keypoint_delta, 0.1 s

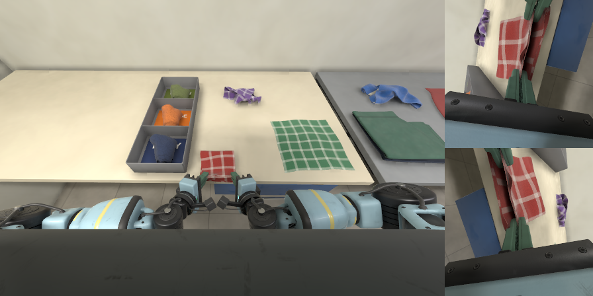R 43 532 263, -28 46 84, 0 -88 48, 2. L -63 532 263, 35 43 83, 0 89 -46, 2. Base. Head 0 54. Camera 1350, 0 81 59, 100 0 0

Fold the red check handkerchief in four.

R500501491500496501500504497 L500501490499498502499506498 B500500500
